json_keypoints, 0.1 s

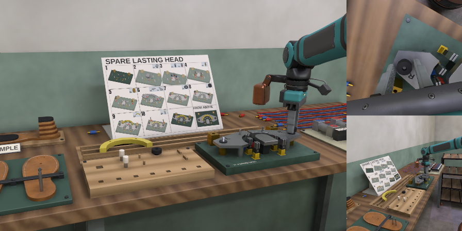R 221 -665 56, 0 0 -100, 30 95 0, 38. Base. Camera 348 403 379, 23 -93 -28, -97 -24 2
{"arm": {"points": [221.5, -665.4, 176.4, 212.3, -693.0, 56.4, 229.5, -637.7, 56.3]}, "base": [0.0, 0.0, 0.000]}

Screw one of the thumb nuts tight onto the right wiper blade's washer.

{"arm": {"points": [221.5, -665.0, 176.1, 212.6, -692.6, 56.1, 230.1, -637.3, 56.1]}, "base": [0.0, -0.1, 0.000]}
